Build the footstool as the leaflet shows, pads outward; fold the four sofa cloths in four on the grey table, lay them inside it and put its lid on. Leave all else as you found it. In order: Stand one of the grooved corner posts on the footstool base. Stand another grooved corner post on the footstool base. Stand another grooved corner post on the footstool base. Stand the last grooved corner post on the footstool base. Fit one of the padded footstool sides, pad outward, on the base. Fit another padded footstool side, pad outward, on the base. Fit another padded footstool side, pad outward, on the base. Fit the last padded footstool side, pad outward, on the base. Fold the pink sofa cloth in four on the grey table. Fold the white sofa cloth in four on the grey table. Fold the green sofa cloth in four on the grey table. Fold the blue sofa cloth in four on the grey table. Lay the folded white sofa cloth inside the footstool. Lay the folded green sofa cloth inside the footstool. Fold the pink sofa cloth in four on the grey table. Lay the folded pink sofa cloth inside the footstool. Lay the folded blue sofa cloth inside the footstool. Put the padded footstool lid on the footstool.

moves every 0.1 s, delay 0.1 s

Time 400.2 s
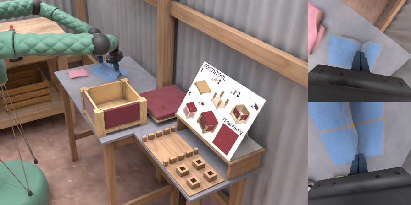C532 R435757779511599512566484573002e425658653 L404756809512598513567482572001e285669852

R509478509508500492500 L508479508508500493500
R509477508508500492500 L509479508507500493500
R510477508508500493500 L510478509507500493500
R510477510507500493500e499493505 L510478510507500493500
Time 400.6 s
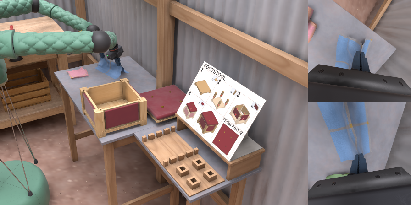C532 R439749783521595522564469571002e426654650 L408748813522595523564468570001e284666853

R511477511507500493500 L510477510508500493500
R510479510507500494500 L509480509507500494500
R509483508506500494500 L508483508505500495500
R506486506504500495500 L506487505504500497500
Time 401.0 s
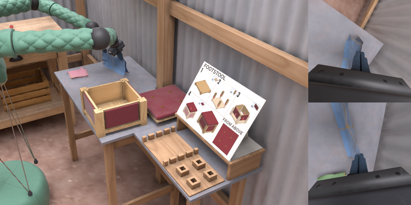C532 R444740788530590531560457567002e426650650 L412740818530590532561456566001e284662854

R504490504503500497500 L504491503503500498500
L502495501
L500496500501500499500
hold
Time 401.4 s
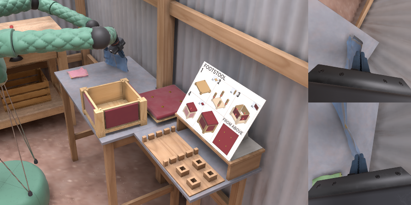C532 R445738789532589533559454566002e426649650 L414738819532588534560453565001e284661854

hold
hold
hold
hold
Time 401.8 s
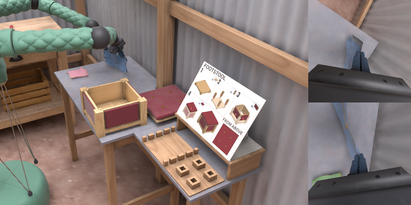C532 R445738789532589533559454566002e426649650 L413738819532588534560453565001e284661854

hold
hold
hold
hold
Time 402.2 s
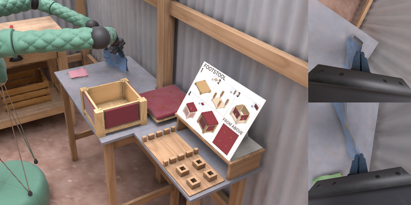C532 R445738789532589533559454566002e426649650 L413738819532588534560453565001e284661854

hold
hold
hold
hold
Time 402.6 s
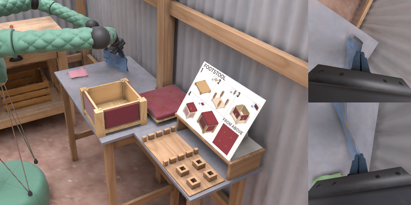C532 R445738789532589533559454566002e426649650 L413738819532588534560453565001e284661854

hold
hold
hold
hold
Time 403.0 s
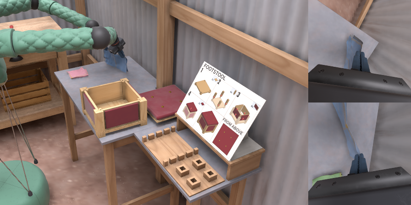C532 R445738789532589533559454566002e426649650 L413738819532588534560453565001e284661854

hold
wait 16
R498498497 L498500497
R496499495500499500500 L496501495
R493501493 L494501492
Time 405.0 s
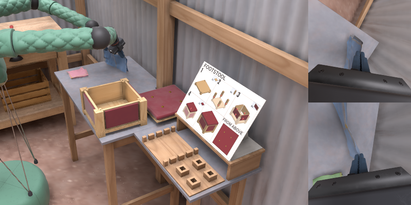C532 R444738788532589533559454566002e426649649 L413739818532588534560453565001e284662854

R491502490500499499500 L492502490499500500500e505502498
R490503487500499499500e501503497 L489503488
R488503486 L487503487
R487503487 L487504486
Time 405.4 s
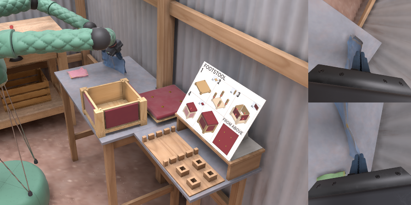C532 R440740784533588534558453567002e427648645 L409740814532589533560454565001e282662854

R486506486 L488505485
R488507486 L489506486
R489508486 L488507486
R488509487 L488509487
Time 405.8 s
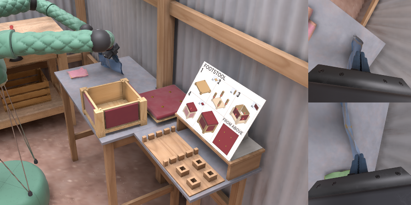C532 R435743778532588534558453567002e428650641 L404743809532589533560454565001e281664855

R488509488e500508499 L489510488
R489510489e500507499 L489511489
R490511489 L490511489
R490512489 L490512489
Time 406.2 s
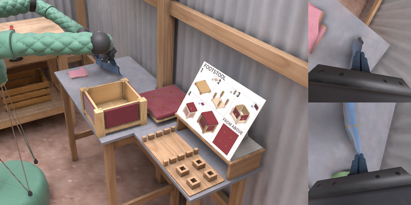C532 R430748774532588534558453567002e428652638 L399748804532589533560454565001e280667854

R490513489 L491512489
R491514489 L491513489
R491514489 L491513489
R491513489e499511501 L490513489
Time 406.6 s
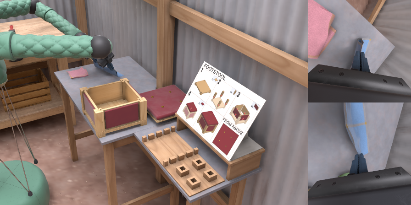C532 R427754770532588534558453567002e428657636 L395755800532589533560454565001e280671854

R491513490 L491513490
R491514490e499521495 L491513490
R491514490e498531492 L492514490
R492513491e498527493 L493512491
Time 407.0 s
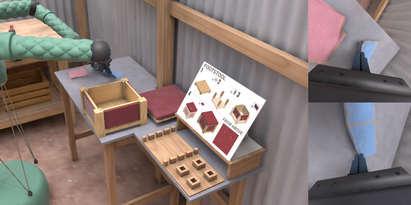C532 R423761766532589533558454567002e428664632 L392761796532589533560454565001e280674853

R494508494 L494509493
R495507494 L494507494e505505497
R497504496 L496503496
R498502497
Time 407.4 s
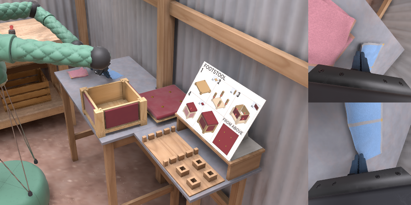C532 R421765764532588534558453567002e427668631 L390765794532589533560454565001e280676853

L499500499
hold
hold
hold
R499498499500499500516 L500498499500500500516
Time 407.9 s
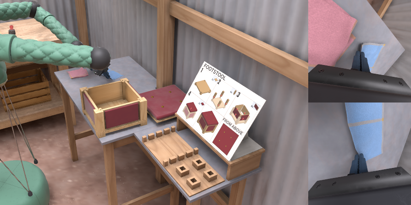C532 R421765764532588534558453567002e427668631 L390765794532589533560454565001e280676853

hold
hold
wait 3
L499498498
R498496498 L498495497
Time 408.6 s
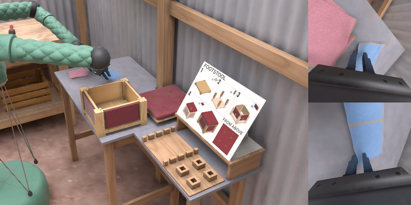C532 R421765764532589534557454568018e427668631 L390765794532589533560454565017e280676853

R497492497 L497492497
R496489495 L496489496
R495486494 L496486495
R495482494e501492499 L495482494
